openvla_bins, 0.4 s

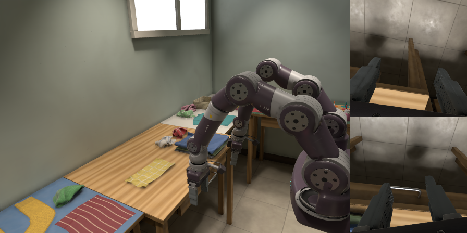R 305 226 1211, -6 91 40, -27 38 -89, 49. L 96 309 916, 6 94 32, -54 31 -79, 80. Base. Camera 1485, -7 -94 -32

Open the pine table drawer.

128 143 135 148 85 128 124 128 128 128 128 128 128 217 128 128 128
